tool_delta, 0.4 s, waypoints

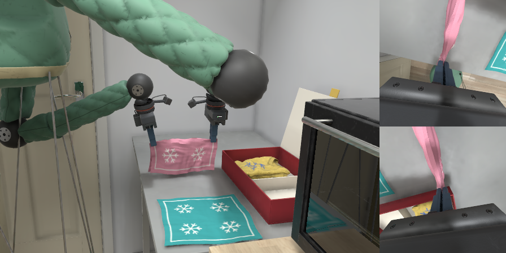R 92 370 1200, -3 99 11, -22 -11 97, 2. L -125 371 1149, 18 97 15, 22 11 -97, 2. Base. Camera 506, 0 26 97, 100 -1 0

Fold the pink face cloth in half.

R500485515501499500501 L496515515504498500501 B500500500
